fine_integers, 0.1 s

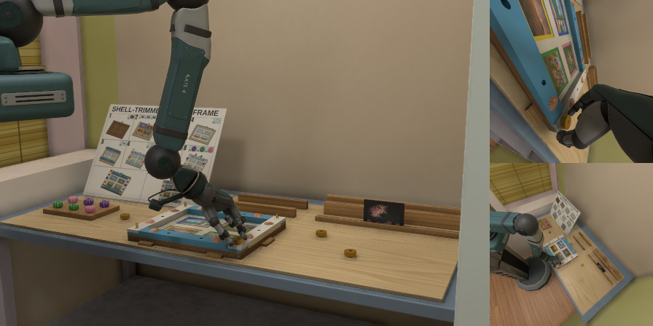R 455 -158 854, 18 -57 -80, 94 34 -4, 21, tips 15 22 124, 15 72 126, 6 43 74. Base. Camera -268 -1136 1259, 60 78 -19, 79 -61 -1
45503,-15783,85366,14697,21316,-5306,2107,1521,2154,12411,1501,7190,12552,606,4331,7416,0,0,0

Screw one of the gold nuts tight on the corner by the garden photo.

45591,-15667,85253,14716,21335,-5304,827,1520,2881,12412,1499,6366,12503,600,4336,7431,0,0,1
